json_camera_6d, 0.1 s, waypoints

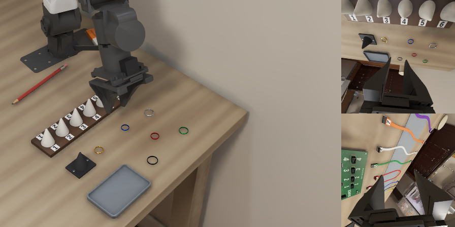R -522 167 887, 47 87 18, 87 -41 -27, 75. L -113 -18 1152, 16 90 41, 75 -38 54, 34. Camera 897, 8 -70 -71
{"right": {"position": [-0.522, 0.167, 0.887], "rotation": [0.163, -0.283, 0.945, 0.869, -0.411, -0.274], "gripper": 0.075}, "left": {"position": [-0.113, -0.018, 1.152], "rotation": [-0.639, -0.221, 0.737, 0.752, -0.381, 0.538], "gripper": 0.034}}

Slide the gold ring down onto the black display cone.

{"right": {"position": [-0.522, 0.167, 0.887], "rotation": [0.163, -0.283, 0.945, 0.869, -0.411, -0.274], "gripper": 0.075}, "left": {"position": [-0.124, 0.007, 1.139], "rotation": [-0.639, -0.221, 0.737, 0.752, -0.381, 0.538], "gripper": 0.034}}
